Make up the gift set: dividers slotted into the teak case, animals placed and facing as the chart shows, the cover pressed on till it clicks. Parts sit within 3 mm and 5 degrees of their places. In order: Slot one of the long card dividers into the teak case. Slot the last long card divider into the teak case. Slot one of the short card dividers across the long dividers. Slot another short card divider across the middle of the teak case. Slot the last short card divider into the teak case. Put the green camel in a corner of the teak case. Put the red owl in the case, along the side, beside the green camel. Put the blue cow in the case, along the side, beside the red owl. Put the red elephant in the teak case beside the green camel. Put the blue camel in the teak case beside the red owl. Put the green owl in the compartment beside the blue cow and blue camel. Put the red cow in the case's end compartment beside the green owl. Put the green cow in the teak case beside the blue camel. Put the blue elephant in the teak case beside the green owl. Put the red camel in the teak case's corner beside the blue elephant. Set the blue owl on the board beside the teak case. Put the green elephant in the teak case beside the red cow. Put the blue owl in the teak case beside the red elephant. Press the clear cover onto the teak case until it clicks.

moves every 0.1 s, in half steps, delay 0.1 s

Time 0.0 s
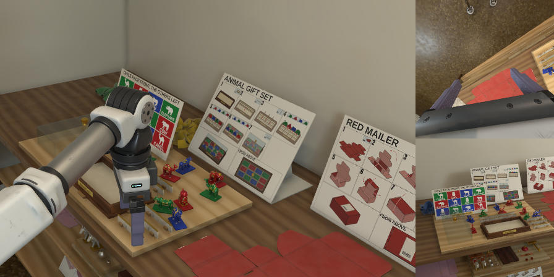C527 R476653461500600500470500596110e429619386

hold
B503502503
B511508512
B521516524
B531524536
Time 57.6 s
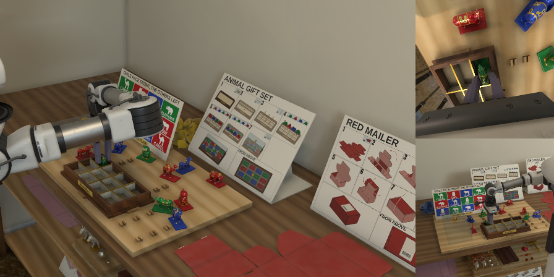C527 R432715633500600500578500562023e471641553

R509454495
R526460484
R548474468500502500500
R574488452500504500500e521498428
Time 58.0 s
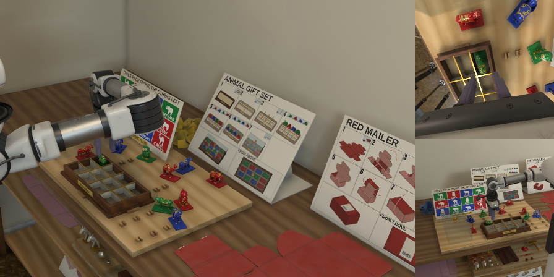C527 R436707630500600500579500562039e472636549

R590498442500506500500e522506418
R601500436500506500500
R605500433500506500500
R607500431500506500500
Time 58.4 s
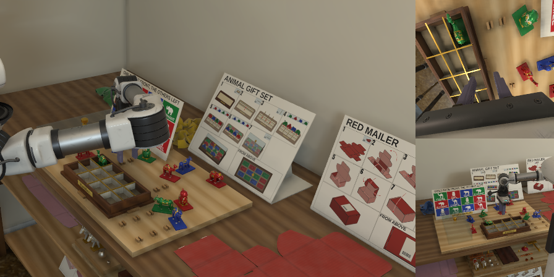C527 R456706618500600500581500559039e476636532

R607500431500506500500
R607500431500506500500
R605500431500506500500
R599502434498506498500
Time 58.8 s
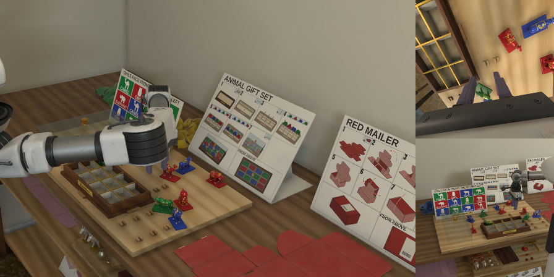C527 R479706602499600501584500555039e477637514

R590504442498506498500
R570512455
R548522468500502500500
R524522484
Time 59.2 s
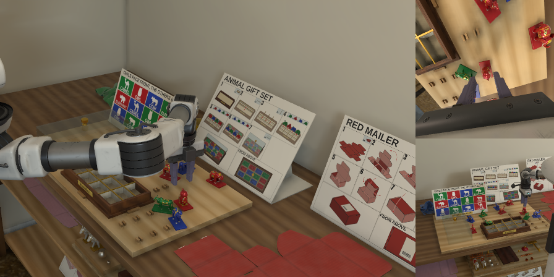C527 R497708591500600500585500552039e476639503

R509516495
R502508500
R500504500
hold
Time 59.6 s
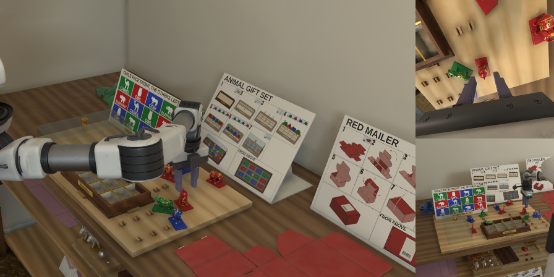C527 R499711590500600500585500552039e476641502

hold
hold
R496506503
R494514503
R496524501
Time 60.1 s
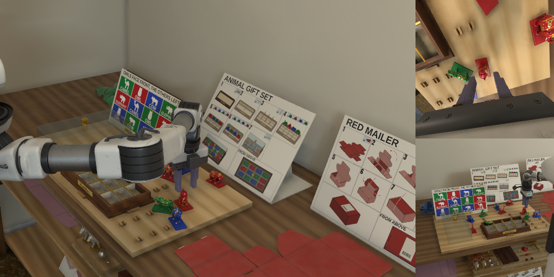C527 R499711590500600500586500552039e476641502

R496530501
R498526500
R500518500
R500510500
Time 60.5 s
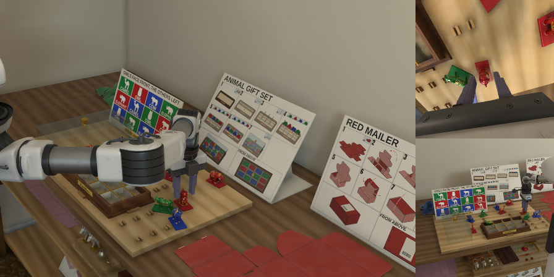C527 R498717590500600500586500552039e477644503

hold
hold
R500500500500498500461
hold
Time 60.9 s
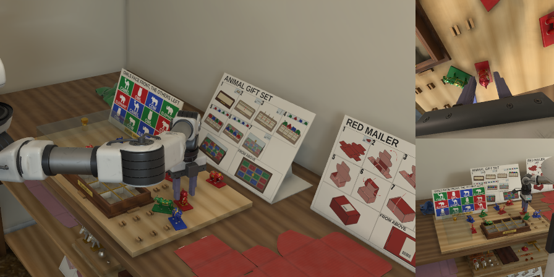C527 R498718590500600500585500552039e477644503

hold
hold
hold
hold
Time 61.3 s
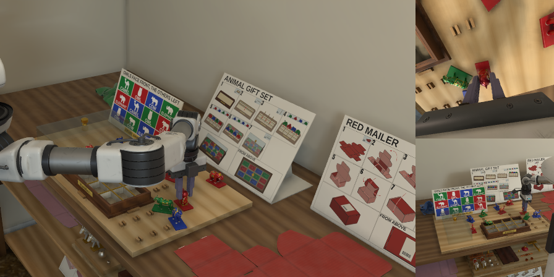C527 R498718590500600500585500553023e477644503

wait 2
R500490500
R500476500
R500456500
R500442500500502500500
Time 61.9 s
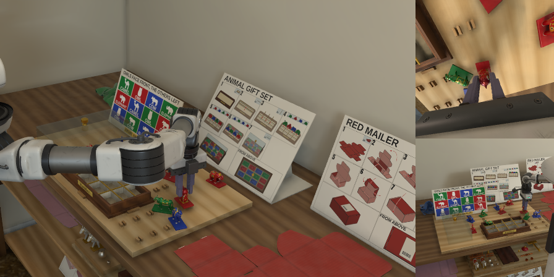C527 R498716590500600500585500553023e476643503

R498438500500506500500
R492446503500512500500
R481464511500528500500
R470480519500544500500
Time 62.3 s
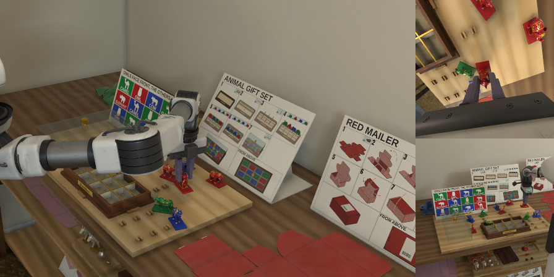C527 R497702591500600500589500546023e475637502

R459492524500562500500
R450498528500576500500
R444498529500582500500
R444500531500584502500
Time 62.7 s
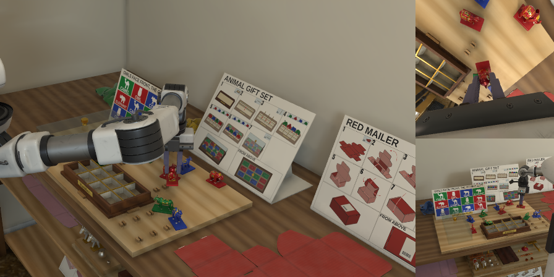C527 R487701596500600500600500498023e475632506

R446500531500584502500
R444500531500584500500
R444498531500584500500
R444498531500584500500e501498532
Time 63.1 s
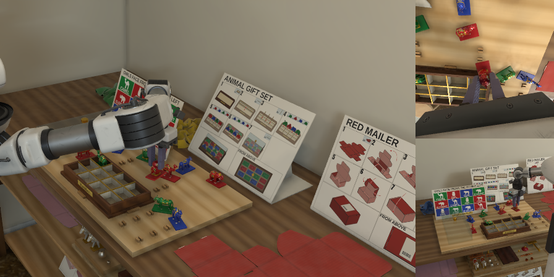C527 R475701603500600500580500439023e474627512

R446500529500584500500e505512532
R446500531500586500500e501500534
R444498531500584502500e498496541
R444500531500584502500e502508538
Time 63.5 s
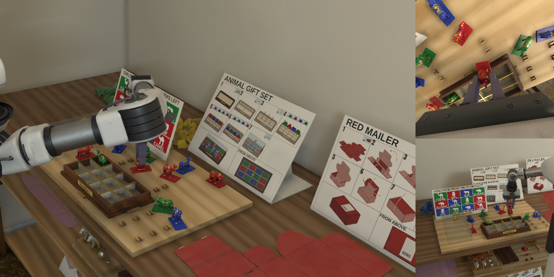C527 R463701609500600500528500404023e474626519

R446500531500584500500e498504543
R446500531500584500500
R444500531500584500500
R448500528500582500500
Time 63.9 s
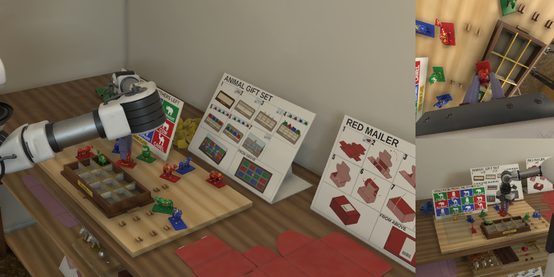C527 R451701616500600500466500406023e474626528

R455504525500572502500
R465510520500558502500
R476522514500538500500
R487530506500520500500
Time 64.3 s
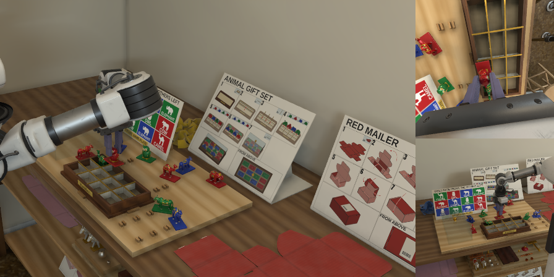C527 R441703621500600500425500433023e471621537

R494526503
R498516500
R500508500500500500500
R500502500
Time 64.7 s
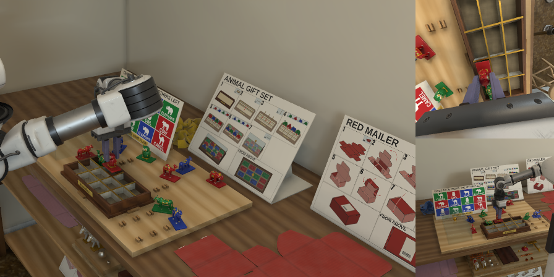C527 R440708622500600500422500437023e471623540

hold
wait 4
R500502500
R500506502
R498510502
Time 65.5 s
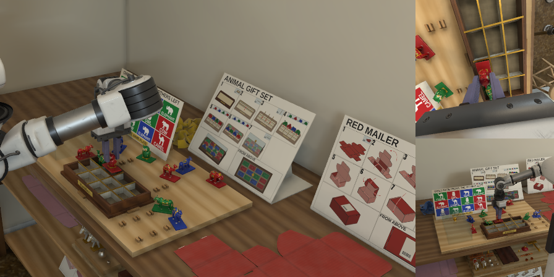C527 R440708622500600500422500438023e471623540

R500512500
R500514500
R500518500
R500520500
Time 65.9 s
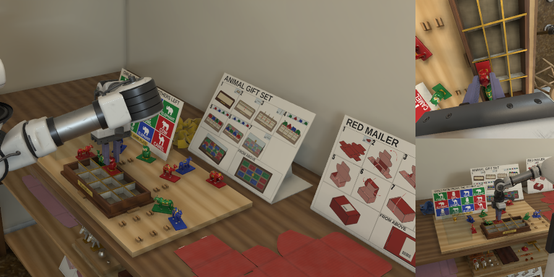C527 R440711622500600500422500438023e471624541

R500518500
R500514500
R500510500
R500506500
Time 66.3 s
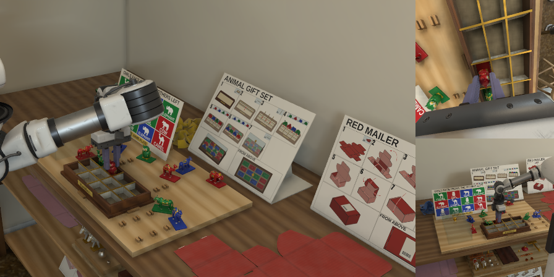C527 R440715622500600500422500438023e472626542

hold
hold
R500500500500500500510
R500500500500500500507
hold
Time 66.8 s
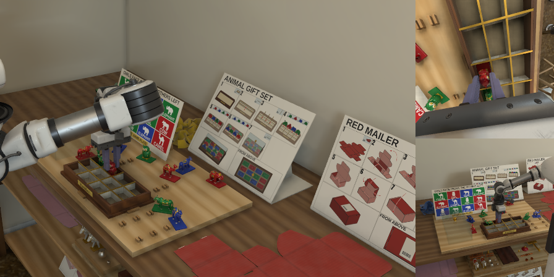C527 R440715622500600500422500438023e472627542

hold
hold
hold
hold
